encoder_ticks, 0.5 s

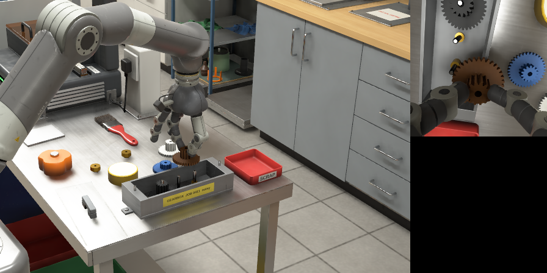R joints -2 37 15 77 -32 79 -98, 683 133 116, 0 0 -100, -7 100 0, 20, tips 0 -23 175, 30 96 176, 0 20 178, -30 97 175. Torso joints 742. Camera -233 -1142 919, 55 71 -44, 80 -60 2
2021,2473,2218,2927,1681,2948,930,20,0,-23,175,30,96,176,0,20,178,-30,97,175,742

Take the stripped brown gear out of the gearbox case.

1903,2676,2121,2612,1687,3071,1313,5,0,-16,173,30,95,176,0,7,174,-30,95,176,742
